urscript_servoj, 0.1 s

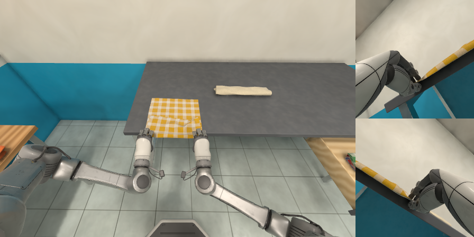R joints 7 27 -56 99 -86 -59 107, 544 -90 805, 88 0 -47, 47 1 88, 4, tips 17 40 135, 25 59 136, 7 60 136, -11 58 131. L joints 42 42 -105 103 -59 -99 124, 547 136 805, 88 1 -47, -47 0 -88, 5, tips 17 -38 134, 25 -60 135, 6 -60 136, -11 -58 132. Torso joints 690. Base. Head 0 48. Camera 132 0 1387, 67 0 -74, 0 -100 0
servoj([0.1205, 0.4751, -0.9846, 1.7301, -1.5074, -1.0328, 1.8727]) # right
rq_move(245) # right
set_thumb([0.017, 0.040, 0.135]) # right
set_index([0.025, 0.059, 0.136]) # right
set_middle([0.007, 0.060, 0.136]) # right
set_ring([-0.011, 0.058, 0.131]) # right
servoj([0.7385, 0.7261, -1.8287, 1.7953, -1.0344, -1.7309, 2.1652]) # left
rq_move(242) # left
set_thumb([0.017, -0.038, 0.134]) # left
set_index([0.025, -0.060, 0.135]) # left
set_middle([0.006, -0.060, 0.136]) # left
set_ring([-0.011, -0.058, 0.132]) # left
set_torso([0.690])
set_base([0.000, 0.000, 0.0000])
set_head([-0.0009, 0.8372])

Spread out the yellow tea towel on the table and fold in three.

servoj([0.1201, 0.4750, -0.9842, 1.7328, -1.5060, -1.0325, 1.8706]) # right
rq_move(255) # right
set_thumb([0.018, 0.046, 0.135]) # right
set_index([0.025, 0.052, 0.135]) # right
set_middle([0.006, 0.054, 0.135]) # right
set_ring([-0.011, 0.053, 0.131]) # right
rq_move(255) # left
set_thumb([0.018, -0.042, 0.134]) # left
set_index([0.025, -0.055, 0.135]) # left
set_middle([0.006, -0.054, 0.136]) # left
set_ring([-0.011, -0.052, 0.132]) # left
